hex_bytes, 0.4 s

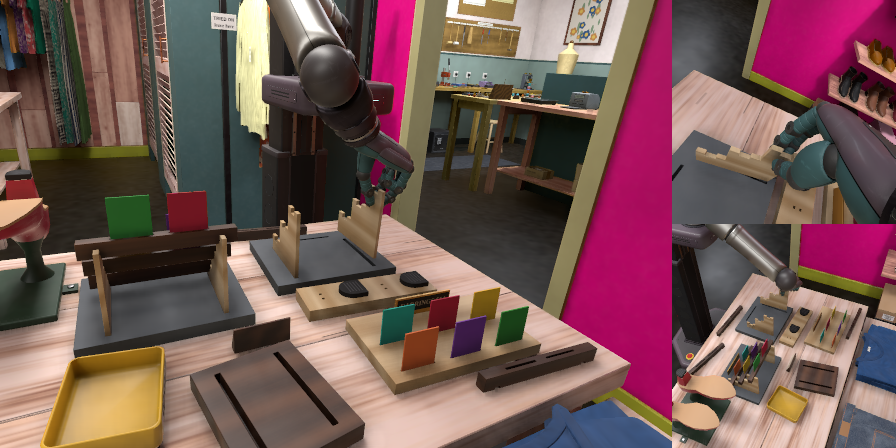R 81 216 687, -5 97 23, 92 -4 39, 1, tips 14 38 124, 25 52 125, 6 55 125, -10 43 56, -22 42 51. Base. Camera 355, 2 36 93, 100 -6 0

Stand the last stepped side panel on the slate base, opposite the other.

7F9804828800800800FFF800800800800800800800800800800800800800800800800800800
